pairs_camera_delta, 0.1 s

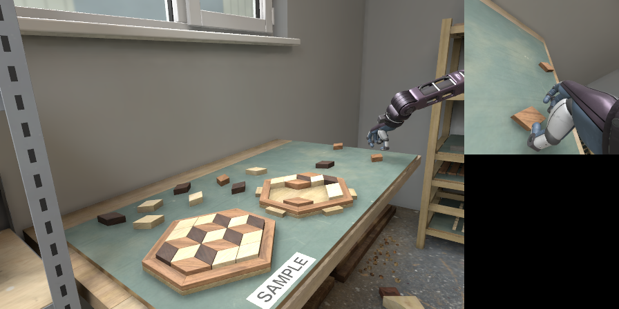R 533 -19 1128, 5 96 26, -23 -24 94, 26, tips 13 13 91, 13 66 92, 5 37 62, -8 34 56, -18 33 50. Base. Camera 359, -5 -96 -26

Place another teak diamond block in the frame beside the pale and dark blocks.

position x=+0 y=+3 z=+0 rotation rx=+0.0 ry=+0.5 rz=+0.1 grip=-1 thumb thumb_x=-1 thumb_y=-1 thumb_z=+0 index index_x=+0 index_y=+0 index_z=+0 middle middle_x=+0 middle_y=+0 middle_z=+0 ring ring_x=+0 ring_y=+0 ring_z=+0 little little_x=+0 little_y=+0 little_z=+0 | base forward=+0 left=+0 turn_left=+0.0
